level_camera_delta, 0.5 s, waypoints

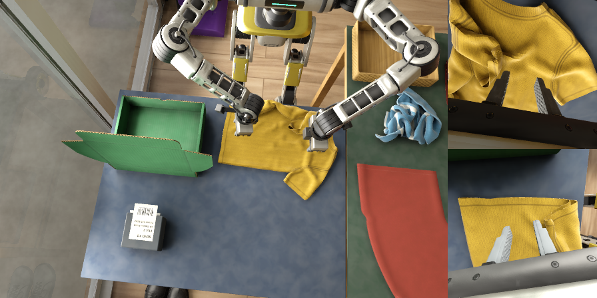R 43 1151 436, -17 98 6, -6 -7 100, 36. L 293 1143 377, -2 100 4, -2 3 -100, 42. Base. Camera 1220, 0 96 29, 100 0 0

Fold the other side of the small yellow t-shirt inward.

R515518547500492493500 L501525554500508497502 B500500500
